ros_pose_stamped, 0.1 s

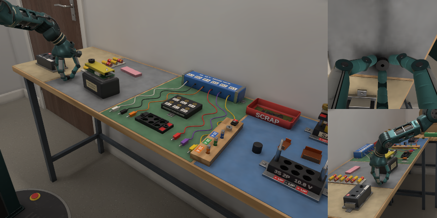R -22 449 817, -3 -4 -100, -49 -87 5, 27, tips 0 -21 153, 19 11 153, -19 11 153. Base. Camera 917 -247 1272, -45 74 -49, 85 53 2
pose: {position: {x: -0.0222, y: 0.4488, z: 0.8168}, orientation: {x: 0.967, y: -0.252, z: -0.008, w: 0.024}}
gripper: {position: 0.0266}
thumb: {thumb_x: 0.0000, thumb_y: -0.0209, thumb_z: 0.1528}
index: {index_x: 0.0191, index_y: 0.0110, index_z: 0.1525}
middle: {middle_x: -0.0189, middle_y: 0.0109, middle_z: 0.1526}
base: {forward: 0.0000, left: 0.0000, turn_left: 0.000}

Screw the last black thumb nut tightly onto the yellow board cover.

pose: {position: {x: -0.0221, y: 0.4486, z: 0.8172}, orientation: {x: 0.967, y: -0.252, z: -0.008, w: 0.024}}
gripper: {position: 0.0069}
thumb: {thumb_x: 0.0000, thumb_y: -0.0169, thumb_z: 0.1528}
index: {index_x: 0.0151, index_y: 0.0080, index_z: 0.1525}
middle: {middle_x: -0.0150, middle_y: 0.0086, middle_z: 0.1526}
